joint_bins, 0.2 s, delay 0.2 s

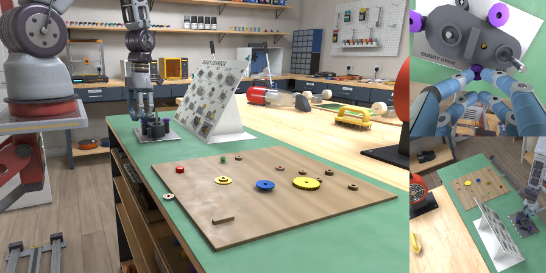R joints -24 28 144 -4 13 102, 497 122 78, -7 -5 -100, 28 -96 3, 8, tips 18 -12 147, 18 12 148, -18 7 147, -18 -7 147. Torso joints 520. Base. Camera 287 -894 289, 40 88 -27, 91 -41 0

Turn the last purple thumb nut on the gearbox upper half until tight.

131 128 128 161 126 177 0 128 140 120 128 111 115 128 112 115 128 144 114 128 128 128 128
